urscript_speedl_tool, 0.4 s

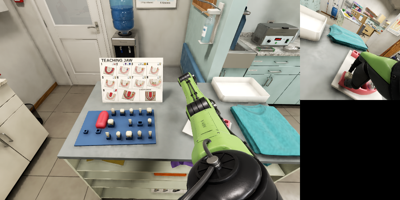R 301 608 591, 5 100 5, 85 -2 -53, 13, tips 16 27 125, 15 67 126, 6 43 68, -10 41 60. Base. Head -42 42. Camera 663, 0 67 74, 100 0 0

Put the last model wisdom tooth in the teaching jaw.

speedl(in_tool([0.000, 0.000, -0.001, 0.00, 0.00, 0.00]), a=5)
rq_move(183)
set_thumb([0.000, -0.022, 0.000])
set_index([0.000, 0.021, -0.002])
set_middle([0.000, -0.002, 0.006])
set_ring([0.000, -0.003, 0.010])
set_base([0.000, 0.000, 0.000])
set_head([0.00, 0.00])
